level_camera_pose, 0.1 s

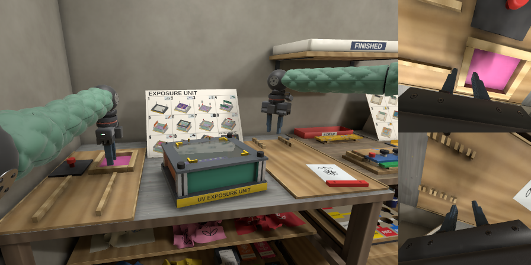R 324 251 905, 0 100 -1, 71 -1 -70, 34. L -302 296 690, 0 100 1, -17 -1 99, 34. Base. Camera 353, 0 28 96, 100 0 0
R581563476500600499571499430034 L425574423500600501483499599034 B500500500

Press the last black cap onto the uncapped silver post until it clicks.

R592565488500600500554500416034
